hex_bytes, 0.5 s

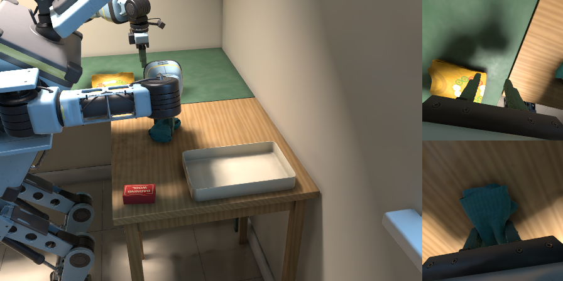R -163 743 1293, 1 100 -1, -98 1 20, 38. L -264 599 1575, 1 100 2, 24 2 -97, 50. Base. Camera 756, 0 52 85, 100 0 0

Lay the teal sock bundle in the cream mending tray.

88F7695417EC7EF802D878008008008008008008C5800800800
